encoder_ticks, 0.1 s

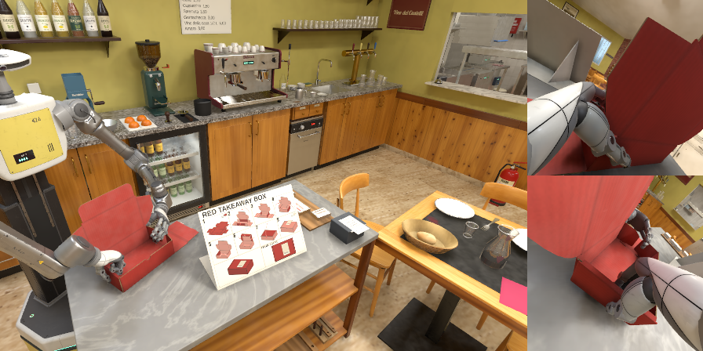R joints 83 43 -130 82 0 20 71, 609 -130 834, 2 -7 -100, 6 100 -7, 8, tips 16 36 134, 24 61 134, 7 60 132, -11 46 57. L joints 13 33 -28 96 115 -26 -12, 578 78 872, -3 -96 -28, -96 10 -27, 96, tips 9 5 134, 25 -108 135, 7 -107 136, -11 -109 131. Torso joints 794. Base. Camera 1434 -615 1723, -36 79 -49, 90 43 3
2997,2534,563,2986,2051,2278,2852,8,16,36,134,24,61,134,7,60,132,-11,46,57,2194,2428,1725,3143,3353,1755,1906,96,9,5,134,25,-108,135,7,-107,136,-11,-109,131,794,0,0,2048

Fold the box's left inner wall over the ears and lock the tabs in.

2972,2525,569,2961,2057,2290,2841,0,20,70,119,22,49,129,6,51,128,-11,46,61,2198,2429,1721,3141,3351,1757,1911,96,9,5,134,25,-108,136,6,-107,136,-12,-108,131,793,0,0,2048
